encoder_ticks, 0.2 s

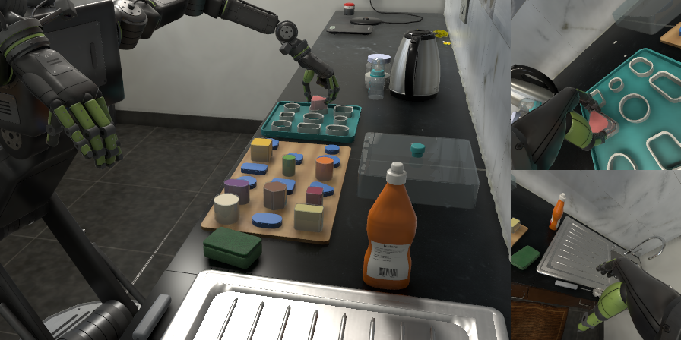R joints 76 67 -40 114 75 -98 37, 450 -329 291, 0 0 -100, 100 0 0, 96, tips 15 -12 123, 21 106 124, 4 106 125, -13 107 122, -28 104 102. L joints 55 99 -78 76 111 -32 -16, 368 677 50, 1 0 -100, -97 -25 0, 39, tips 14 -20 124, 23 -71 125, 6 -76 125, -10 -43 56, -22 -42 51. Torso joints 389. Base. Camera 1033 -844 602, -46 78 -43, 87 50 -1
2918,2811,1592,3342,2897,927,2474,96,15,-12,123,21,106,124,4,106,125,-13,107,122,-28,104,102,2675,3172,1155,2918,3316,1678,1865,39,14,-20,124,23,-71,125,6,-76,125,-10,-43,56,-22,-42,51,389,0,0,2048

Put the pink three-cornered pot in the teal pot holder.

2919,2811,1592,3342,2897,927,2474,96,15,-12,123,21,106,124,4,106,125,-13,107,122,-28,104,102,2674,3173,1152,2920,3318,1683,1864,24,14,-41,119,22,-64,124,6,-64,121,-11,-43,56,-22,-42,51,388,0,0,2048
